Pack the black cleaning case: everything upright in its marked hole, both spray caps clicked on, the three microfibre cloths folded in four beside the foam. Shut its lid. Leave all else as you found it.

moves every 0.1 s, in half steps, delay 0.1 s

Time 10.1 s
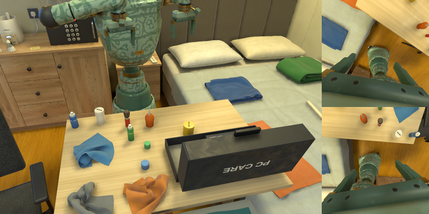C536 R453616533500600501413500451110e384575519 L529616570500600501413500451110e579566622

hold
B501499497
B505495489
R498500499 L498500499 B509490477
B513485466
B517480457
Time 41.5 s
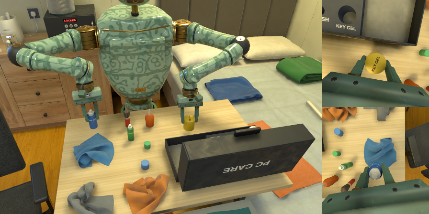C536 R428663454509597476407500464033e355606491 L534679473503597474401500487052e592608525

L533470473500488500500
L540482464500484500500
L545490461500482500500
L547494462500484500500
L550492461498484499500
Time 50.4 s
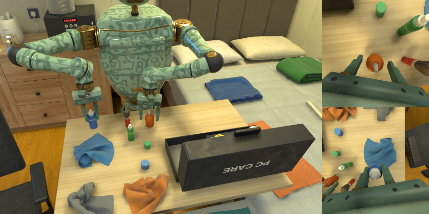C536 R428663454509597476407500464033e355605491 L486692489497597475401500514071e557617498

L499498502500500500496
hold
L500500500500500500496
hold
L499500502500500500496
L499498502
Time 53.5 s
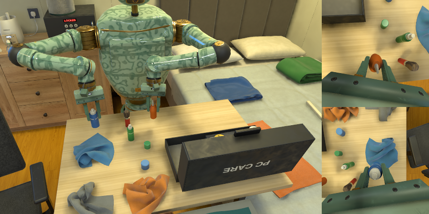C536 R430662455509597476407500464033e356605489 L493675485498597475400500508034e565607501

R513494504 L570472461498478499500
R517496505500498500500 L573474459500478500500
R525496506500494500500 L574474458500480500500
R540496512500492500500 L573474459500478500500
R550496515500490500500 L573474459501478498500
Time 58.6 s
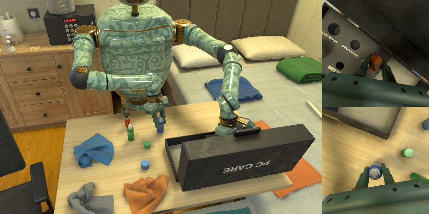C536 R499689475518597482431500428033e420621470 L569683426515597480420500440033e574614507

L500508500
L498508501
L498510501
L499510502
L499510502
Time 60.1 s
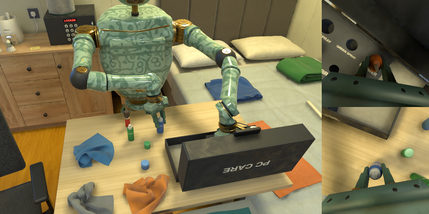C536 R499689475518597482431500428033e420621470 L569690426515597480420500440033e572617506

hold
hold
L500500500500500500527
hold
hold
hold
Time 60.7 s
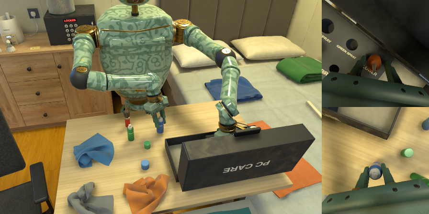C536 R499689475518597482431500428033e420621470 L569690426515597480420500440060e572618506

hold
hold
hold
R499500502 L499498502
R499502502
R500506500
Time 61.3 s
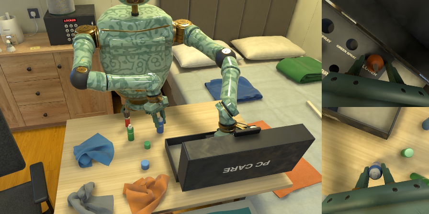C536 R499689475518597482431500428033e420621470 L569690426515597480420500440060e572618506

R500506500
R499506502
R499506502
R500506500
R500506500
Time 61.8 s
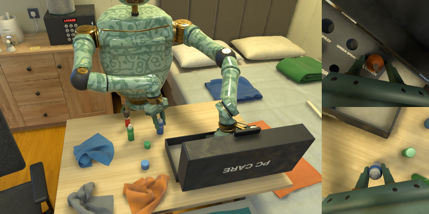C536 R499691475518597482431500428033e420622470 L569690426515597480420500440060e572617506

R499498502
hold
hold
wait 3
R500500500500500500526
hold
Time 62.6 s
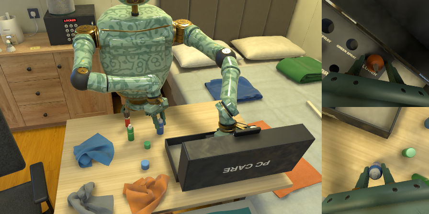C536 R499691475518597482431500428033e420622470 L569690426515597480420500440060e572617506

hold
hold
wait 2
R499490502 L499494502
R499480502 L499490502
R500466500 L499484502
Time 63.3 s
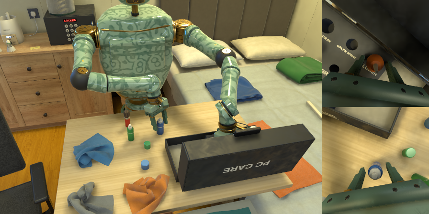C536 R499690475518597482431500428059e420622470 L569690426515597480420500440060e573617506

R499454502 L499476502
R498442501 L499470502
R493436502 L499468504
R485440500500502500500 L499466504
R477450499500506500500 L499464504
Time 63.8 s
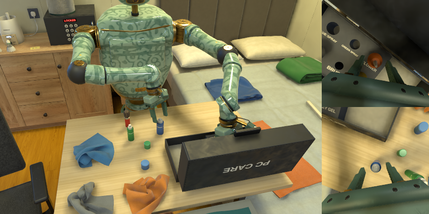C536 R499677475518597482431500428059e419613469 L569683426515597480420500440060e574614507

R463460499500508500500e465480498 L499466504
R451470498500510500500e452488498 L499466504
R440478497500512500500 L494468505
R434482497500512500500 L489470503500502500500
R432482498500512500500 L474478505500506500500
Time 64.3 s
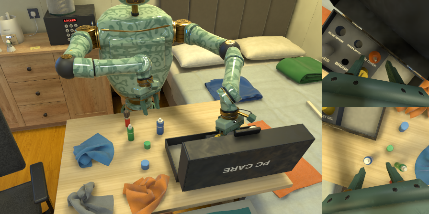C536 R488667474517597480425500433059e408607468 L569674427515597479420500440060e576608508

R432482498500514500500 L460484507500510500500
R432484496500514500500 L448490507500512500500
R432484496501514502500 L439492509500514500500
R432484498501514502500 L434492509500516500500
R432484498500514500500 L433494509500516500500
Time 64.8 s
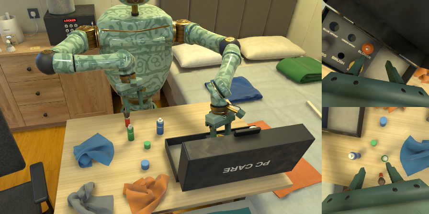C536 R469663473515597478418500443059e390604471 L557670428513597478414500448060e575605507

R432484498500512500500e436500526 L433494509500516500500
R432486496500512500500 L435494507500516500500
R430488496499512502500 L435494507500514500500
R431488494499512502500 L433496509500514500500
R431492492500512500500 L433496507500514500500
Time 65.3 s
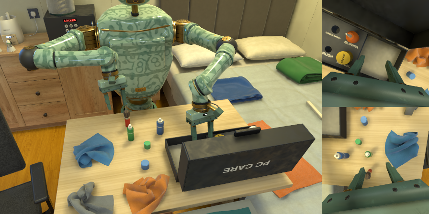C536 R450659471512596477411500454059e371602479 L539669430510597476408500462060e570604504

R431496492500510500500 L434498505500514500500
R431496492501510502500 L437504502500514500500
R431496492501510502500 L438510498500512500500
R431496492500510500500 L437516493500510500500
R430496491500510500500 L436518491500510500500
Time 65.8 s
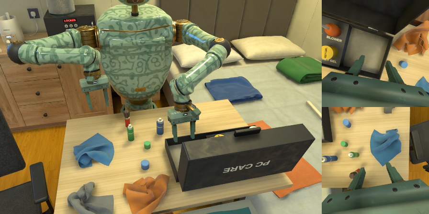C536 R431657468510597476407500463059e354603492 L521670430507597475404500474060e562604499

R430496491500510500500 L438518492499510502500
R431496492499510502500 L440518492498510501500
R432496490499508502500 L440518492498510499500
R432496490500508500500 L438518490500510500500
R433496492500510500500 L436518489500510500500
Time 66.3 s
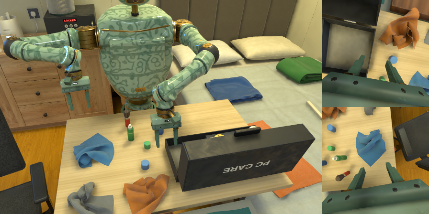C536 R412656465508597475404500471059e342605508 L504675427505597475401500483060e548608495

R437496493499510502500 L438520492500510500500
R448496493499508502500 L444520493500508500500
R460496494500506500500 L450522493498508501500
R471498498500504500500 L462528495498506501500
R484498499 L476534495500504500500
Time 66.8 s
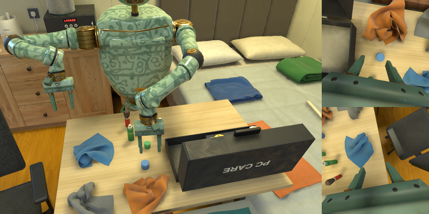C536 R396655463506597475402500479059e336607520 L487681424502597475400500492060e533613492

L488540498
R498500499 L494540498
L499540498
L498540499
L498538499
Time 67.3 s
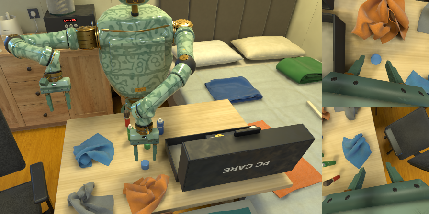C536 R394656462505597475402500479059e335607522 L484693423502597475400500493060e525621493

L498532499
L498522499
L500514500
hold
hold
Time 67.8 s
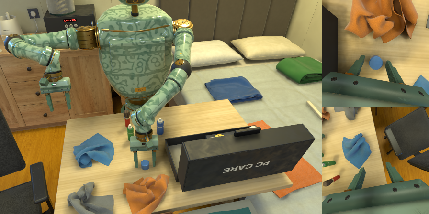C536 R394656462505597475402500479059e335607522 L483700423502597475400500494060e522625494

hold
L499498502500500500460
L499498502500500500460
L500500500500500500460
L500500500500500500490
L499500502500500500490
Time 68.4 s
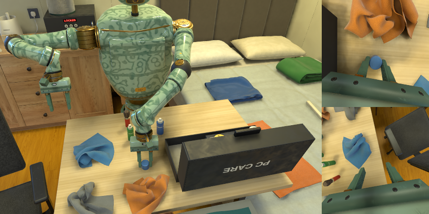C536 R394656462505597475402500479059e335607522 L483700423502597474400500494032e522625494

L499500502500500500490
L502500501500500500490
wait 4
L499490502
L499478502
L501458502e520482496
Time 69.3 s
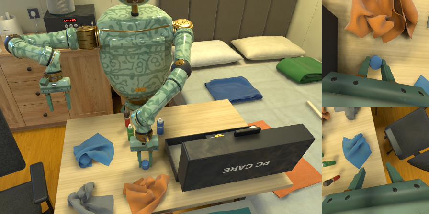C536 R394656462505597475402500479059e335607522 L483699423502597475400500494031e522625494

L501442504
L502430507
L503424511
L505432525500498500500
L511450539
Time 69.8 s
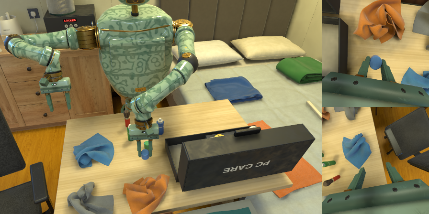C536 R394656462505597475402500479059e335607522 L484683425502597474400500493031e529615492

L518468551502496501500
L523480563502494501500
L523486570502494501500
L522488572502494501500
L524488572502494501500
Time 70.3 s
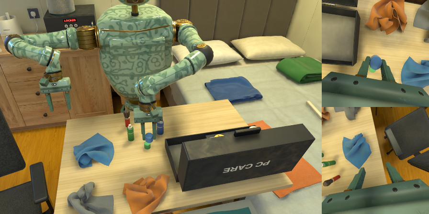C536 R394656462505597475402500479059e335607522 L488674439503597474401500489031e545607494

L525490570502494499500
L525490570501494498500
L522490572500494500500
L522488572502494501500e539494516
L523490570502494499500
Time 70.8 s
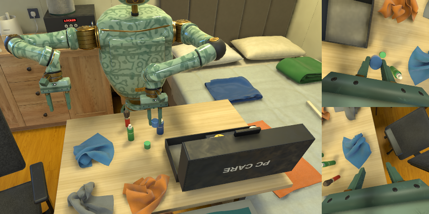C536 R394656462506597475402500479059e335607522 L494671459504596474401500484031e558602498

L521500561502494499500
L518508551
L512518537502498501500
L506526523
L502526513
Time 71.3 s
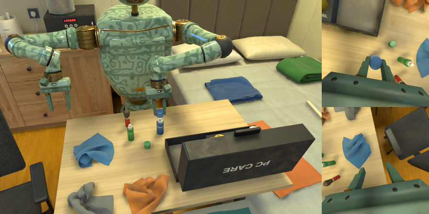C536 R394656462505597475402500479059e335607522 L499672474505597475402500480031e565602502

L500524506
L501520502
L499516502
L500510500
L500506500
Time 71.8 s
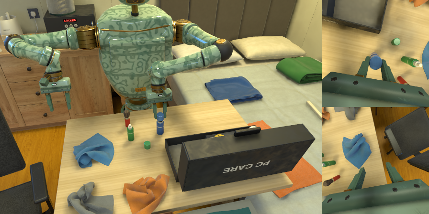C536 R394656462505597475402500479059e335607522 L499678475505597475402500480032e565606501

hold
hold
hold
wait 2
L501502502
hold
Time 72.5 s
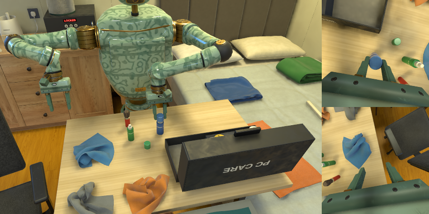C536 R394656462505597475402500479059e335607522 L499679475505597475402500480034e565606501

L499504502
L499506502
L499506502
L499504502
L500504500
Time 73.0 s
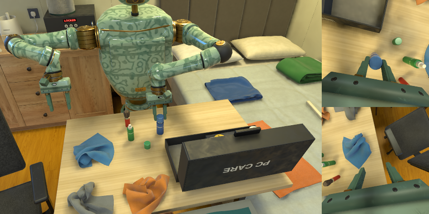C536 R394656462505597475402500479059e335607522 L499680476505597475402500480034e565607501

L500506500
L502506501
L502506501
L499506502
L499506502
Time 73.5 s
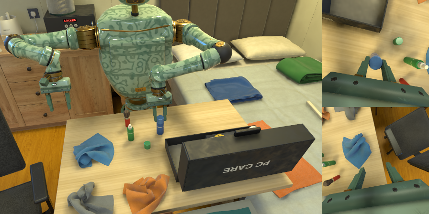C536 R394656462505597474402500479059e335607522 L499682476505597475402500480034e565608501

L500508500
L500500500
hold
hold
hold
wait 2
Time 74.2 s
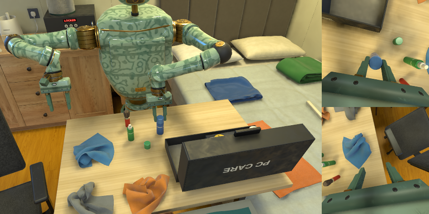C536 R394656462505597475402500479059e335607522 L499682476505597475402500480034e565608501

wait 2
L501502502
L501504502
L500506500
L500508500
hold
L502510501
L502512501
L502514501
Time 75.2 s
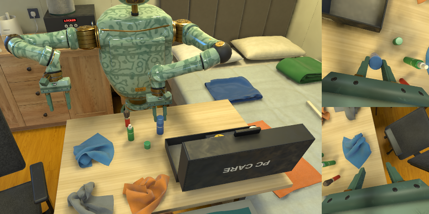C536 R394656463505597474402500479059e335607522 L499682476505597475402500480034e565608501

L502516501
L502518501
hold
L502520501
L502520501
L502522501
